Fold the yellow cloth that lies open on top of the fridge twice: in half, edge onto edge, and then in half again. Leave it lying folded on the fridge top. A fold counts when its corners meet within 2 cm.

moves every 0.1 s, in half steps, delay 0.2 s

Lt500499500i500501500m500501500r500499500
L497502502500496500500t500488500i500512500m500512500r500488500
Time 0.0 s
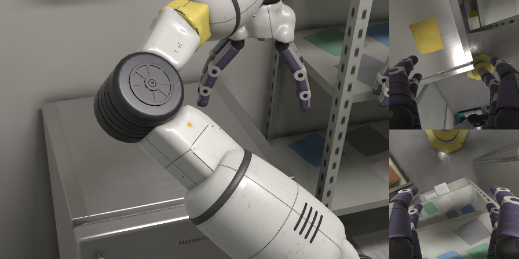C534 R647690573500600500400500503201t529383735i529616735m471616735r471384735e761627551 L538685559500600500600500497202t529617735i529383735m471383735r471617735e480632461

L490508506500488500500
L481514511500478500500t500490500i500511500m500511500r500489500
L476520514500468500500t500494500i500511500m500511500r500489500e486524508
L472522516500462500500t500495500i500511500m500511500r500489500e484528512
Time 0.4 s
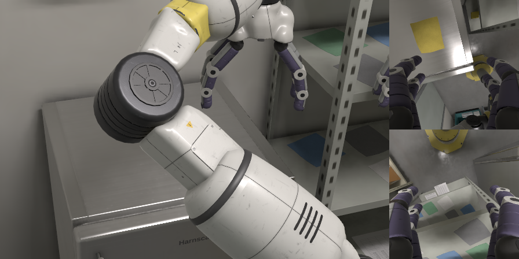C534 R647690572500600500400500503201t529383735i529616735m471616735r471384735e761627551 L537686559500600500600500503185t529605735i529395735m471395735r471605735e479632461

L471524517500462500500t500494500i500511500m500511500r500489500e488520507
L474520515500464500500t500493500i500511500m500511500r500489500e495506499
L476520514500462500500t500492500i500511500m500511500r500489500e496502498
L474522515501462502500t500492500i500511500m500511500r500489500e498502497
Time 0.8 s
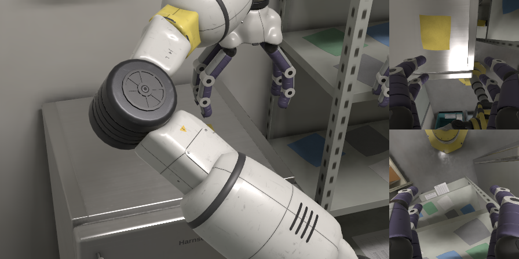C534 R647690573500600500400500503201t529383735i529616735m471616735r471384735e761627551 L531690563501600500596500529165t529598735i529408735m471408735r471592735e477636463

L473522518501464502500t500492500i500511500m500511500r500489500e494510501
L474520515501464502500t500491500i500511500m500511500r500489500e488524507
L474518515500462500500t500491500i500511500m500511500r500488500e486524508
L476520514500462500500t500491500i500511500m500512500r500488500
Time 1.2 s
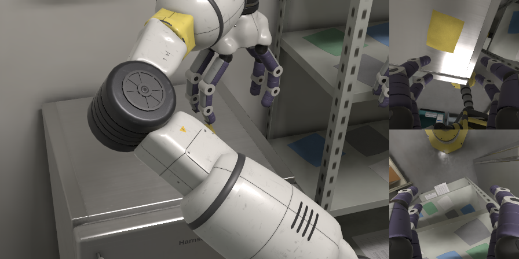C534 R647690573500600500400500503201t529383735i529616735m471616735r471384735e761627551 L526694566500600500584500554140t529587735i529421735m471421735r471579735e476637463

L477518516501464502500t500491500i500512500m500512500r500488500
L477520516501464502500t500490500i500512500m500512500r500488500
L474520515501462502500t500490500i500512500m500512500r500488500
L476520514501462502500t500490500i500512500m500512500r500488500
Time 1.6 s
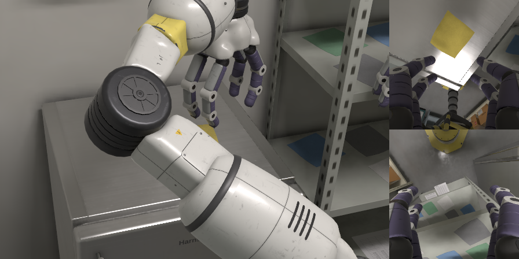C534 R647690572500600500400500503201t529383735i529616735m471616735r471384735e761627551 L521698569500600500566500575115t529575735i529435735m471436735r471564735e475641464

L476518514503464501500t500489500i500512500m500512500r500488500e489520504
L476520514503464501500t500488500i500511500m500511500r500489500e488524507
L474522515500464500500t500488500i500505500m500505500r500495500
L476520514500462500500t500488500i500504500m500504500r500496500
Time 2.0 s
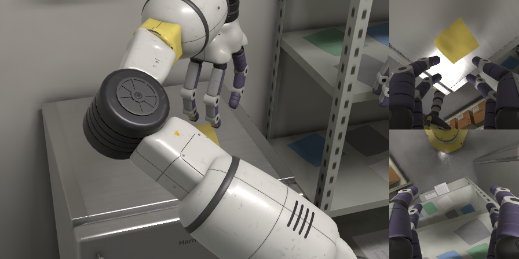C534 R647690573500600500400500503201t529383735i529616735m471616735r471384735e761627551 L516702572500600500542500591087t529562735i529450735m471450735r471550735e474643465

L475518517500462500500t500499500
L474520515501464502500t500494498i500513497m500512497r500488497
L472524516501464502500t500494500i500501500m500501500r500499500
L474522515501464502500t500490498i500510497m500510497r500490497
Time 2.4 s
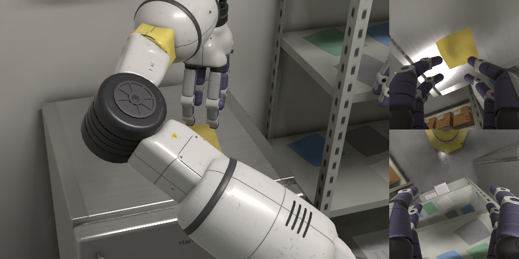C534 R647690572500600500400500503201t529383735i529616735m471616735r471384735e761627551 L510707575501600500515500599071t529552735i529455735m471455735r471545735e473645466

L472522516500462500500t500497500i500494501m500495501r500506501e492518507
L475520517500466500500m500495501r500505501e491522508
L479516512501474502500t500502501
L488508507501486502500t500501501
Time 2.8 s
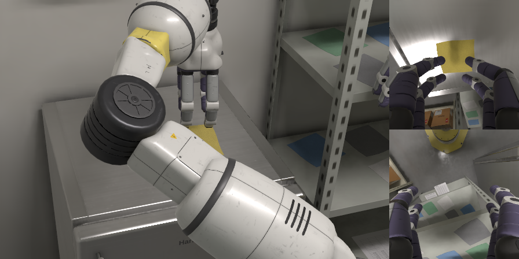C534 R647690573500600500400500503201t529383735i529616735m471616735r471384735e761627551 L505711579501600499488501599058t529543734i529460733m471460733r471540733e472647468

L497502502m500499500
hold
hold
hold
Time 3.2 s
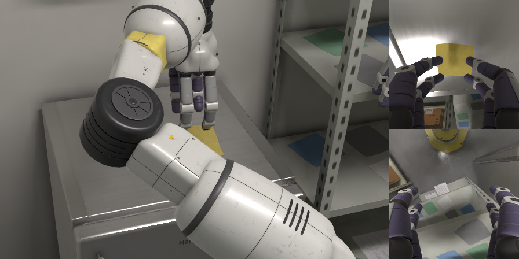C534 R647690573500600500400500503201t529383735i529616735m471616735r471384735e761627551 L503713580500600500479501598064t529545735i529455734m471455735r471544735e471649469

L498512501
L498534501500498500500
L496554500
L496564500
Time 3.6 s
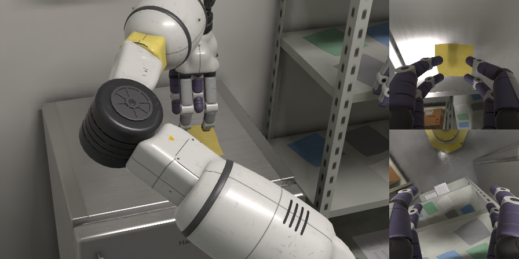C534 R647690572500600500400500503201t529383735i529616735m471616735r471384735e761627551 L503715580500600500480500598064t529545735i529455734m471455735r471544735e471649468

L497558499
L500546500
L500530500
L500518500502498499500
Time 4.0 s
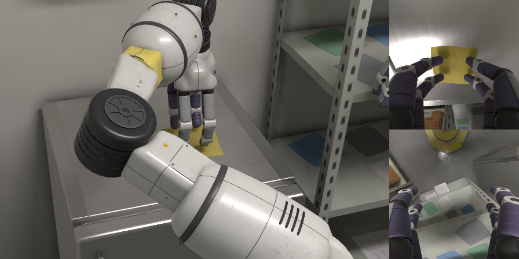C534 R647690573500600500400500503201t529383735i529616735m471616735r471384735e761627551 L502726580500600499479501598064t529545735i529455734m471455735r471544735e469654468

L500508500
L499510498
L498508501500500500500
hold
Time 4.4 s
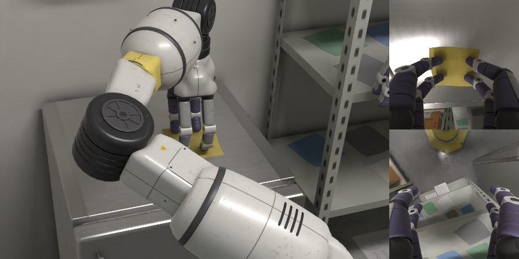C534 R647690572500600500400500503201t529383735i529616735m471616735r471384735e761627551 L502729580500600500478500598064t529545735i529456734m471455734r471544735e468656468

hold
L499506498i500500501m500500501
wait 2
Lt500499500i500501501m500501501r500499500
Lt500495500i500505500m500505500r500495500
hold
L498508501t500495500i500506500m500506500r500495500
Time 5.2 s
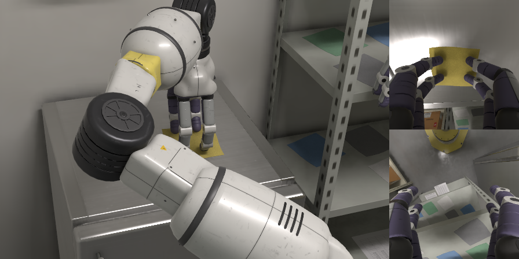C534 R647690572500600500400500503201t529383735i529616735m471616735r471384735e761627551 L502729580500600500478500598063t529545735i529456735m471456735r471544735e468656468

Lt500495500i500505500m500505500r500495500
Lt500495500i500505500m500505500r500495500
Lt500495500i500505500m500505500r500495500
Lt500495500i500505500m500505500r500495500
